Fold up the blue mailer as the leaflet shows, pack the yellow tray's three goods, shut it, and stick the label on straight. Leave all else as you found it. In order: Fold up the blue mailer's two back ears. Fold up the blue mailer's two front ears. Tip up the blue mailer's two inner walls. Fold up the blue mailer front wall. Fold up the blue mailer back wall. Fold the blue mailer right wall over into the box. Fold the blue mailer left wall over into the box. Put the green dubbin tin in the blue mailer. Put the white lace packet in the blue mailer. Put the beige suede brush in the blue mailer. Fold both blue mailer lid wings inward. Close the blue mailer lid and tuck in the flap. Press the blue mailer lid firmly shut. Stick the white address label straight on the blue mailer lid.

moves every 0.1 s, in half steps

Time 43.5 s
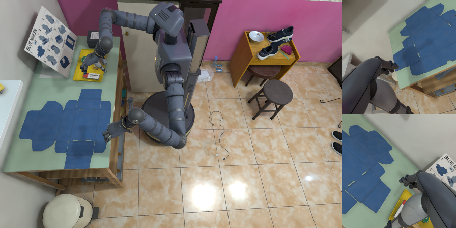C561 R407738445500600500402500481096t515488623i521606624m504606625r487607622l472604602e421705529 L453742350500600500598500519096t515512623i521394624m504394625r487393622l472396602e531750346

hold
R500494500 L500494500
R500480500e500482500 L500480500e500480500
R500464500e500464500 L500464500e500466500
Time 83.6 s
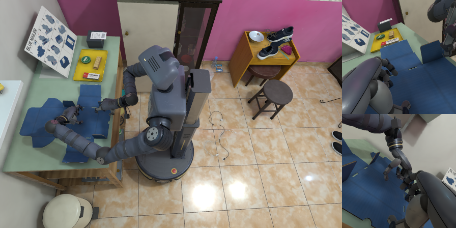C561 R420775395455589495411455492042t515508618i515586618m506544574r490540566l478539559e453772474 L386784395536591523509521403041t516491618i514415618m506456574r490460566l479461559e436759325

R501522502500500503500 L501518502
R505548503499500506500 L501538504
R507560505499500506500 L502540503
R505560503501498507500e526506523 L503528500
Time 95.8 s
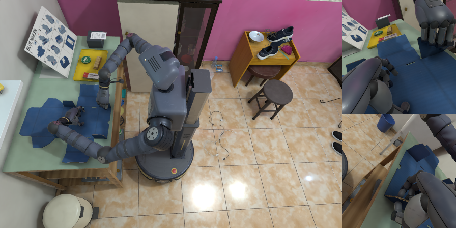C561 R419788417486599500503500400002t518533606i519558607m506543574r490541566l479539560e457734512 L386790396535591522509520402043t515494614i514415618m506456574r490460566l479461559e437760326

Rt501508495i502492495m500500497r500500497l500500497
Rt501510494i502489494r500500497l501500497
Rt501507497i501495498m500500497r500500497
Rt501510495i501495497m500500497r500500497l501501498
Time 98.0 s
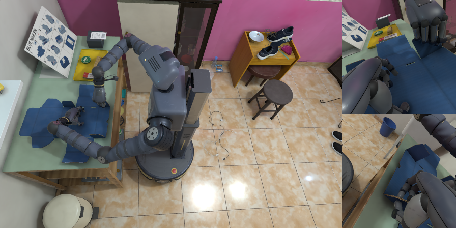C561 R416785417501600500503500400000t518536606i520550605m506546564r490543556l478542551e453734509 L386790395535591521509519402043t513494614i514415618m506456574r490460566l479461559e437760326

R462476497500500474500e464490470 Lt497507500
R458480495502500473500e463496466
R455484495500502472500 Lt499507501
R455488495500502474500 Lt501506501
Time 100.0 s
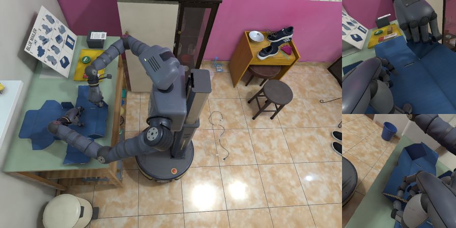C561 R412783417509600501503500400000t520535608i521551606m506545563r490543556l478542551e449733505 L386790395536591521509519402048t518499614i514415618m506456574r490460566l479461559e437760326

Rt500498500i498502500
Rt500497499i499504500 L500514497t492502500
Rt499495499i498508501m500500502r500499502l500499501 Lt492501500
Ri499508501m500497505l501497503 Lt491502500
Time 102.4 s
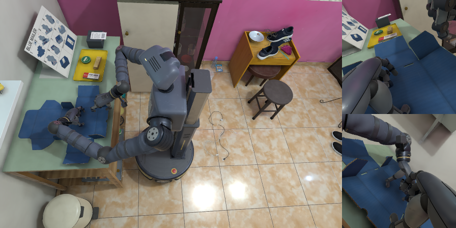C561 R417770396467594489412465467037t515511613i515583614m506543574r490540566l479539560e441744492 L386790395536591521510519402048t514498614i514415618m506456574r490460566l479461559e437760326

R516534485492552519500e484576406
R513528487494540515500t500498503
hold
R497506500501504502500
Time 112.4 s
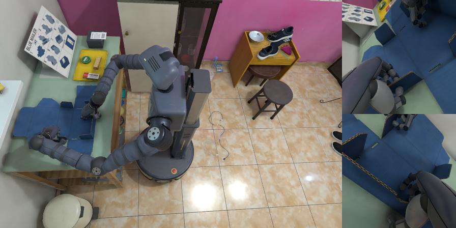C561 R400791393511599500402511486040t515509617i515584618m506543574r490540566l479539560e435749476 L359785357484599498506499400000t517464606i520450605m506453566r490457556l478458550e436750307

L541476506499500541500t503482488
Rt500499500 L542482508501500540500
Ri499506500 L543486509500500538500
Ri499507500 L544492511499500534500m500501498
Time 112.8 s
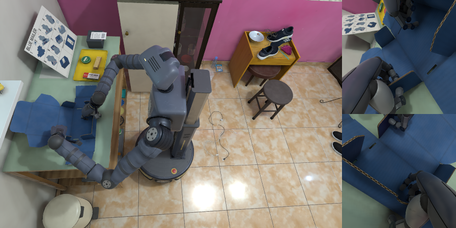C561 R400791393511599500402511486040t515508617i515582618m506543574r490540566l479539560e435749476 L366781357455589496506499400000t517465607i520451605m506453566r490457555l478458550e449758294

Ri499508500 L544498511499500531500
Ri499508501 L543504509501502527500
Ri500508501 L540512509501502524500
L535520508501502520500i502509493
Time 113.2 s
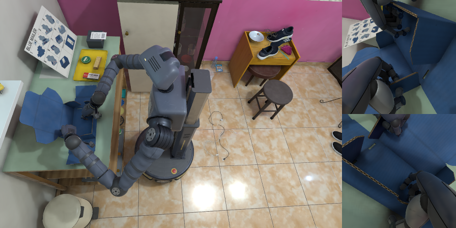C561 R401791394512599500402512486041t515508617i515585618m506543574r490540566l479539560e435749476 L373780358436577495506499400000t516465607i520451605m506452564r490457555l478458550e460764287

L528524506499500518500
Rt500500501i500507501 L517522505499494531500
L508520504498490545500t504480486m500502500
Ri500507501 L502518503496488547500t504481487
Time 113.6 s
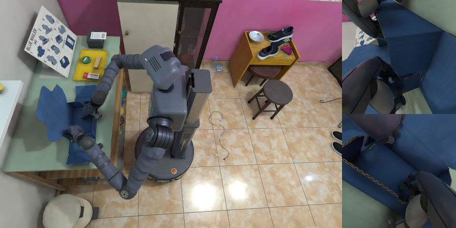C561 R401791394511599500402511487042t515507618i515586618m506543574r490540566l479539560e435749476 L377781359420559491510500401000t517465607i520451604m506453563r490457555l478458550e471770285

L496514501495488542500
Rt501501500 L494512499495492532500
L494510499497496522500
Rt500501499i500503500
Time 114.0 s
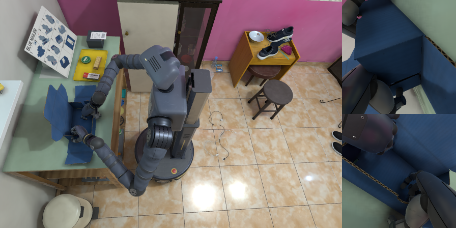C561 R400791394511599500401511487043t516508618i515588618m506543574r490540566l479539560e435749476 L377781359409538485516500401000t518465607i520451604m506453564r490457555l478458550e479778290

Ri500502500 L497512500499500506500
hold
Ri500501501
hold
Rt500499500i500500501
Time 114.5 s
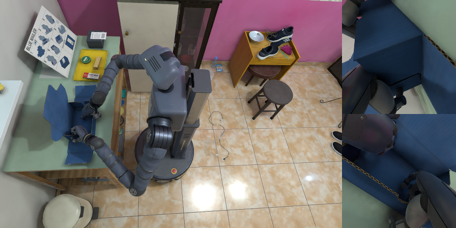C561 R400791394511599500401511487042t515509617i515588618m506543574r490540566l479539560e435749476 L377781359409538485516500401000t518465607i520451604m506453564r490457555l478458550e480778290

L499512498500498497500
Ri500500501 L500512497501496492500
Ri500499501 L502512499502494493500
L502512499500494497500
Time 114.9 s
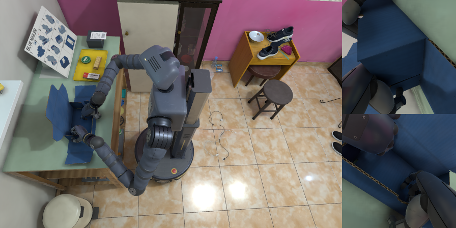C561 R400791394511599500401511487042t515508617i515587618m506543574r490540566l479539560e435749476 L378782359411543483519500402000t517465607i520450604m506453563r490457555l478458550e479778290

L502512499500496503500
Ri501498501 L500510497499496508500
L499510498499498508500
L499510498
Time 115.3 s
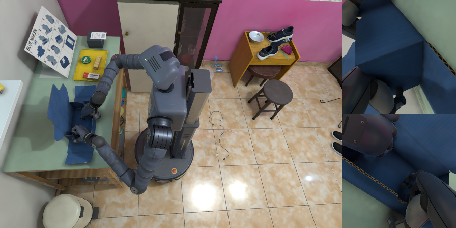C561 R400791394511599500401511487042t515508617i515587618m506543574r490540566l479539560e435749476 L378782359410540481520500402000t517465607i520450604m506454563r490457555l478458550e481780292

Ri500498501
Rt500500501i500497501
R504508502502498496500
R502474503501494504500
R502434503500490516500 Lt504481486i502509494m500501499
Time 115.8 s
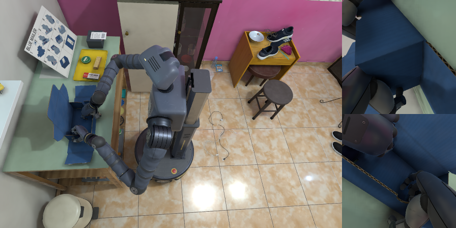C561 R400788394509600501402509485041t515508618i515585619m506543574r490540566l479539560e435748477 L378782359410540482520500402000t517465607i520450604m506454563r490457555l478458550e481780292

R502408503497492522500i500500499e488460514
R504408505497494522500t500500499i500501499e488458514
R503420513496490521500e498464527
R501434524495482517500
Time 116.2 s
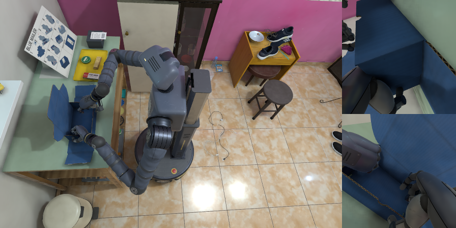C561 R400769395492600498403492478041t515508617i515585618m506543574r490540566l479539560e433739481 L378782359410540481520500402000t518465606i520450604m506454563r490457555l478458550e480780292

R500444536496474514500
R500456538496472511500
R501474524498482507500
R501492507
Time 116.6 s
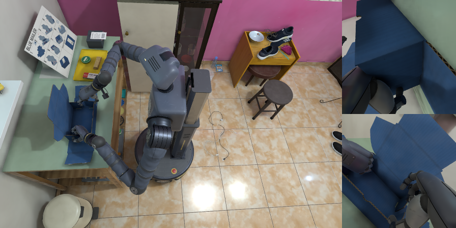C561 R400759402484598493409483463041t515508617i515585618m506543574r490540566l479539560e439735493 L378782359410540481520499402000t518465606i520450604m506453563r490457555l478458550e480780292

hold
hold
hold
hold
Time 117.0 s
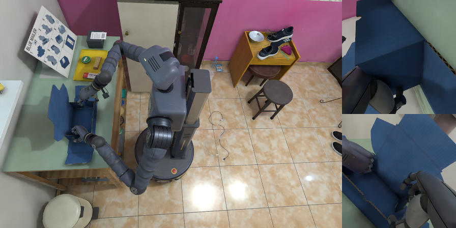C561 R400759402484598493409483462041t515508617i515585618m506543574r490540566l479539560e439735493 L378782359410540481520500402000t518465606i520450604m506453563r490457555l478458550e480780292

R500502500
hold
R500502500
R500502500
hold
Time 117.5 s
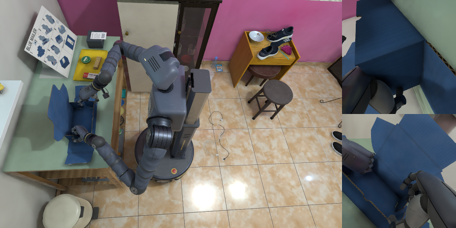C561 R400759402484598493409483462041t515508617i515585618m506543574r490540566l479539560e439735493 L378782359410540481520500402000t518465606i520450604m506453563r490457555l478458550e480780292

hold
Rt500500501i500501501m500500501
Rt501496504i502506505m499501512
Rt503489506i504514506m498514534
Rt501484505i505517504m499537546
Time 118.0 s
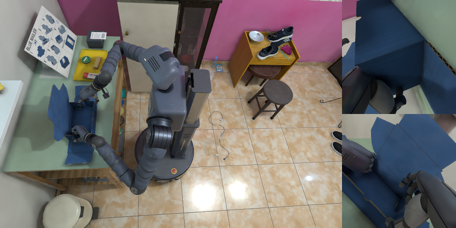C561 R400759402484598493409483462058t517500622i518597624m505549599r490540566l479539560e439735493 L378782359410540481520500402000t518465606i520450604m506453563r490457555l478458550e480780292

Rt497486502i506513501m501557536
Rt499491500i505506500m502542517
Rt499496500m501526502 Lt503481486i502509495
Rm500512499
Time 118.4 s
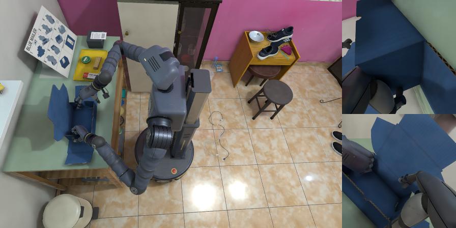C561 R400759402484598493409483462096t515488623i523606624m506601626r490540566l479539560e439735493 L378782359410540481520500402000t518465606i520450604m506453563r490457555l478458550e480780292

Rt500499500
hold
hold
R485500535495476504500t500505501i500495501m500494500
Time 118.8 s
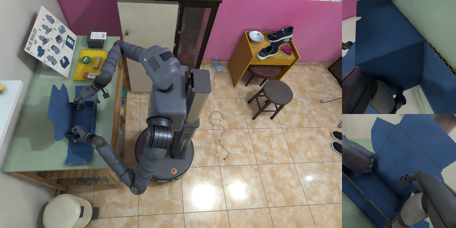C561 R400759402484598493410482460096t515488623i524606624m506606625r490540566l479539560e439735493 L378782359410540481520500402000t518464606i520450604m506453563r490457555l478458550e480780292

R470500572491452507500t500509501i500491501m500490500
R465498591487446513500t500513501i500487500m500487500
R464496587487446513500t500512501i500488500m500488500e590456584
R467496574487454510500i500488500m500488500e566450558
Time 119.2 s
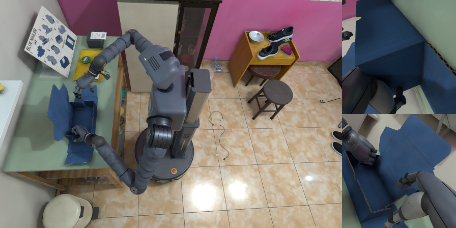C561 R393759420482596478434472430073t515502627i523590625m506591625r490540566l479539560e458729514 L378782359410540481520499402000t518464606i520450604m506453562r490457555l478458550e480780292

R470496565487462510500i500487500m500488500
R471502564489464509500t500502498i500488500m500488500
R471508566489464509500t500508499i500488500m500488500e523530507
R474514567486464508500t500510500i500495500m500489500e515554496
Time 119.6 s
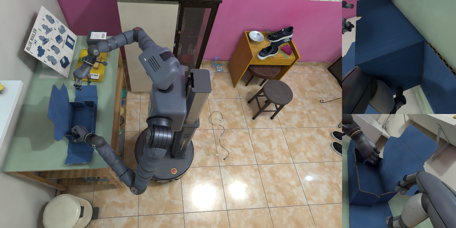C561 R387759434484592465457461419052t515508624i523575625m506575625r490540566l479539560e466729519 L378782359410540481520500402000t518464606i520450604m506454562r490457555l478458550e480780292

R476524570482462509500t500511500i500490500m500488500e506558488
R475534578479462509500t500511500i500494500m500495500e495552481
R473546585476464509500t500511500i500488500m500495500
R476554585475466510500t500511500i500495500m500495500
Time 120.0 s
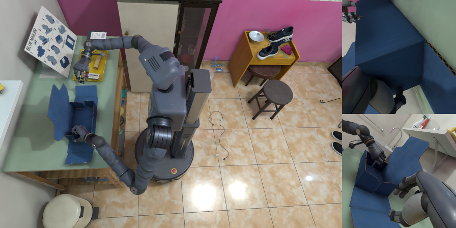C561 R382767451490584446482445418029t515522625i524564626m506567625r490540566l479539560e465740515 L378782359410540481520500402000t518464606i520450604m506454562r490457555l478458550e480780292

R483544562481476508500t500511500i500494500
R493520526t500507500m500495500
Rt500508498i499494499m500496499r500500499l500500499
R500500497t500503500i500499500m500498500r499500500l500501500
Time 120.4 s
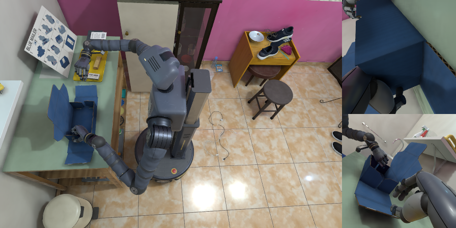C561 R381771457492580440490439421013t515532624i523559625m506560625r490540565l479539559e461745510 L378782359410540481520500402000t518464606i520450604m506454562r490457555l478458550e481780292

Rt500507498i500497499m500497499l500500499
Rt501515495i499494497m500493497r500500497l500500498
R498508501t499500500i500499500m501500500r500500501l500499500
R499536506t500501500i500499500m500499500r501500500l501500500
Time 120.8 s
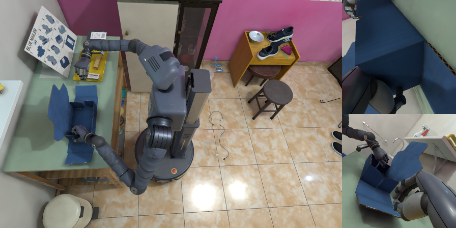C561 R381773457492580440490440421002t515539622i523556624m506557624r490540565l479539559e461745510 L378782359410540481520500402000t518464606i520450604m506454562r490457555l478458550e480780292

R500566510t499494503i501502502m500501502r500500502l500500502
R500578513t500501500i501500500m500499500l500500501
R500572510t501512496i499494498m500494498r500501498l500501498e495520484
R502544496t500502500i500499500m500499500r500501500l501500500
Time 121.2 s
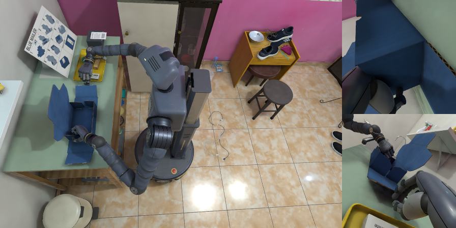C561 R381788459492580440490440421000t516543621i523554624m506554623r490541565l479539558e460750507 L378782359410540481520500402000t518464606i520450604m506454562r490457555l478458550e481780292

R500514484t500502500i500499500m500499500r500500499
R499492480500500500500t500497502i500502501m500502501r500499501l500500501
R501480479t500493502i500505501m500507502
R500474474t500490501i500508501m500510502r500500501
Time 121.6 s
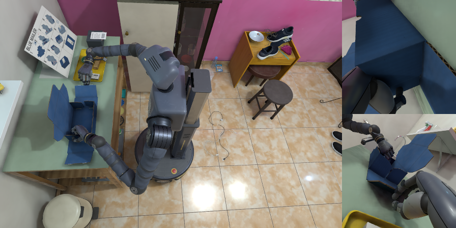C561 R381785456492580440489439421003t515538624i523556625m506554623r490540565l479539559e461750507 L378782359410540481520499402000t518464606i520450604m506453562r490457555l478458550e481780292

R500476472t500492501m500510503 Li501508496
R501480469t500493500i501510500m500513502
R501486466i501508500m500511502
R500496462497500500500t500493500i500507500m500514501
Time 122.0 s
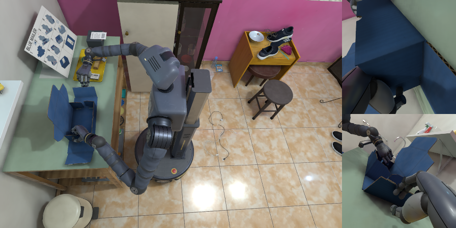C561 R382781450492579440490439421023t515529624i524567625m506567625r490540566l479539559e461750508 L378782359410540481520500402000t518464606i521450605m506454562r490457555l478458550e481780292

R501498459493500501500i500503500
R502482458490498500500t500493500i500504500m500511500e498502497
R502462458490496500500t500495500i500504500m501508500
R502456455491494502500t500494500i500505500m501508499
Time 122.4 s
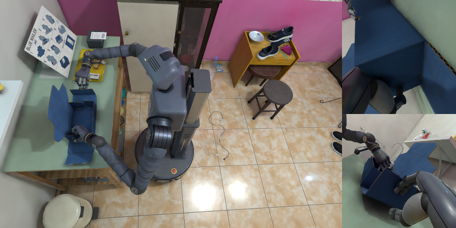C561 R382777442492575435491434425036t515523624i524572625m506577625r490540566l479539559e461750507 L378782359410540481520500402000t518464606i521450605m506454562r490457555l478458550e481780292

R505462448493492501500t500494500i500505500m501508499 Lt503481486i501509495
R507470441496488501500t500495501i500507501m500507500
R505478435500486500500t500494500i500510500m500502500
R505490432502486499500t500495500i500510500m499498501
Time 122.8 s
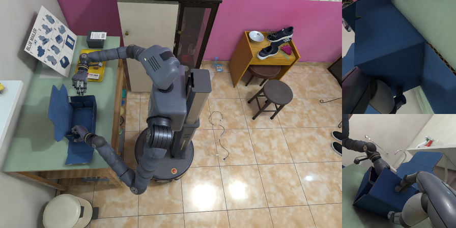C561 R384770429497573432497432427050t515516625i523577625m507585625r490540566l479539559e456751503 L378782359410540481520500402000t518464606i520450605m506454562r490457555l478458550e481780292

R505502432504486499500t500495500i501511500m500499501e470500472
R508514435507486499500t500496500i501509500e470500472
R505518445508488501500t500497500i501506500m500501500e473502473
R504514469i500501500
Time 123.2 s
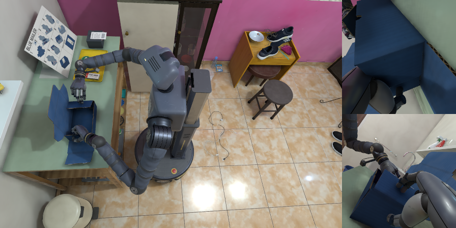C561 R386772415505576436506435424060t515511624i524589625m506583625r490540566l479539559e450752497 L378782359410540481520500402000t518464606i520450605m506454562r490457555l478458550e480780292

Ri500496500
Ri500495500
hold
R498504494504498499500
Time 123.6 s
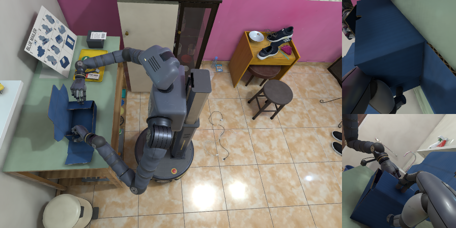C561 R386772415505577436505436424059t515510624i524584625m506584625r490540566l479539559e450752497 L378782359410540481520500402000t518464606i520450605m506454562r490457555l478458550e480780292

R499512483517494502500
R502520470531494504500t500501500i500499500
R502522470538496503500t501506500i499497500m500498500r500500499
R501520479538498503500t501508500i499496500m500496500r500500497l500500498
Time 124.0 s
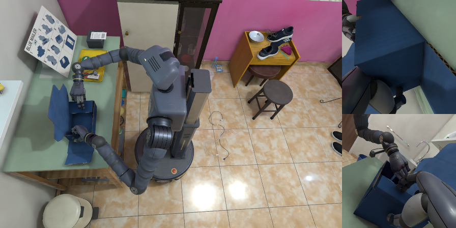C561 R387776410505589455510454412055t515513624i524582625m506583625r490540565l479539559e446748494 L378782359410540481520500402000t518464606i520450605m506454562r490457555l478458550e481780292

R500516487537498504500
R499514493535500503500t500506499i500496500m500495500l501500498
R498512494531500504500t500506499i500496500m500496500e479466493
R498512497527500505500i500495500m500496500
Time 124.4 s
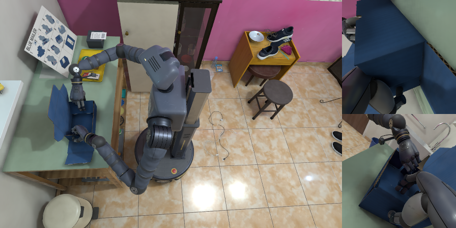C561 R387779410502597478511478403045t516518624i523578625m506578625r490540563l479539557e441741493 L378782359410540481520500402000t518464606i520450605m506454562r490457555l478458550e480780292

R499510498522500503500t500505500i500496500m500496500
R498508501518500501500t500505500i500496500
R498506504516500500500t500505500m500497500
R498506504514500502500t500505500i500497500m500496500
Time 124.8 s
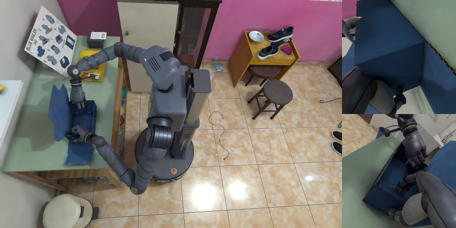C561 R386780411501600491511491401037t515522624i523574625m506575625r490540563l479539557e438737491 L378782359410540481520500402000t518464606i520450605m506454562r490457555l478458550e481780292

R498506504511500501500i500496500
R498506504508500501500t500504499m500496499
R498504504506500501500t500504499i500496499m500496499
R498504507506500501500t500504499i500496499m500496499
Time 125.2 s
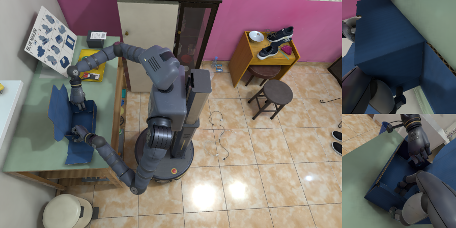C561 R386781412500600497512497401031t515526623i523572625m506572625r490540563l479539557e437736491 L378782359410540481520500402000t518464606i520450605m506454562r490457555l478458550e481780292

R497506510
R497504512
R497504515499502498500t500502500
R498504517496502498500t500501500i500496500m500496499
